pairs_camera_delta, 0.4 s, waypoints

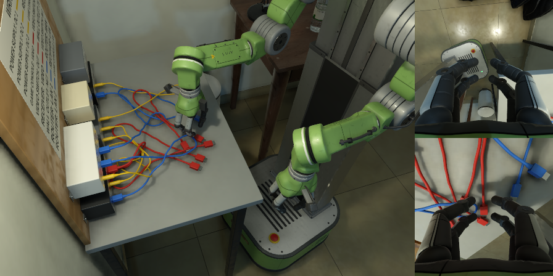R -49 -38 1043, 0 63 78, 51 -67 54, 27, tips 18 -22 146, 18 21 147, -18 21 146, -18 -22 147. L 215 172 878, -1 63 78, -98 15 -14, 20, tips 18 18 147, 18 -18 147, -18 -18 147, -18 18 147. Base. Camera 841, 0 -63 -78

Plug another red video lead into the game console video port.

R: position x=-16 y=-1 z=+24 rotation rx=+0.0 ry=-0.2 rz=-0.5 grip=-1 thumb thumb_x=+0 thumb_y=+1 thumb_z=+0 index index_x=+0 index_y=+0 index_z=+0 middle middle_x=+0 middle_y=+0 middle_z=+0 ring ring_x=+0 ring_y=+0 ring_z=+0 | L: rotation rx=+0.0 ry=+0.0 rz=+0.0 grip=+1 thumb thumb_x=+0 thumb_y=-1 thumb_z=+0 index index_x=+0 index_y=-1 index_z=+1 middle middle_x=+0 middle_y=+0 middle_z=+0 ring ring_x=+0 ring_y=+1 ring_z=+0 | base forward=+0 left=+0 turn_left=+0.0
